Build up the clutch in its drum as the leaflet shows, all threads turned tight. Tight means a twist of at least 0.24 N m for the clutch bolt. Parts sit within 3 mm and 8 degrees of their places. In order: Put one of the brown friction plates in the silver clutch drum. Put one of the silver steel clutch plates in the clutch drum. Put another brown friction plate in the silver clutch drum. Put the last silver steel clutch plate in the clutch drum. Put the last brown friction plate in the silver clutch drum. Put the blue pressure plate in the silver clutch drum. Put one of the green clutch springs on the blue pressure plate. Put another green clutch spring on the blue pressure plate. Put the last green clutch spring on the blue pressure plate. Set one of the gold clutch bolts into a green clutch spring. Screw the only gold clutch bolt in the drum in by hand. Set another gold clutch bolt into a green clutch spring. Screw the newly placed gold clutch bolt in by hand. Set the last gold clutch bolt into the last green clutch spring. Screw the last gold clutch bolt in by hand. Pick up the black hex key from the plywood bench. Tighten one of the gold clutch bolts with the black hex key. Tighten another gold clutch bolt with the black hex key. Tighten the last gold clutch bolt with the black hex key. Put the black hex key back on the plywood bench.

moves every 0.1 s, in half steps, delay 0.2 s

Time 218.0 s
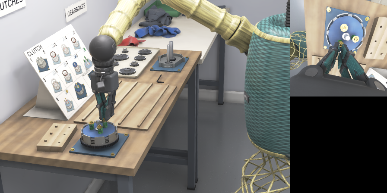C523 R463671625500600500411500546008e508580732

R510498480498610499500
R505498479498610499500e539452444
R503498480498606499510
R501498486500574500506
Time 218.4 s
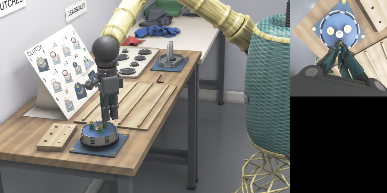C523 R466671622500600500475500597008e515571724

hold
R500500500499504502500
R499500502499498502500
R501498506500464500500
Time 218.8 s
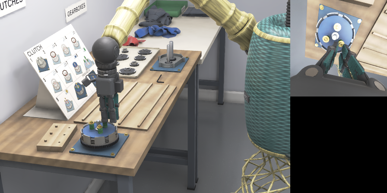C523 R466671619501600500528499596014e521564715

R502498511500422500508
R499502519500400500500
R496500519502396501500e467542548
R495502514502408501500e473538537
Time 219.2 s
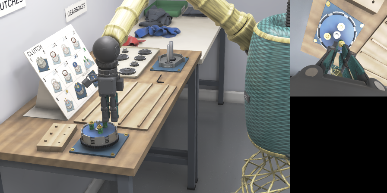C523 R466671620500600500499500600014e518567720

R496504509501426498500e477532528
R495502506501456498500e484520515
R499502502500484500500e494508505
hold
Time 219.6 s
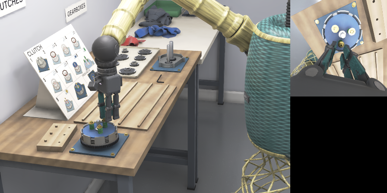C523 R465671624500600500436500577022e511576729

hold
hold
R500500500500500500500
R498502496
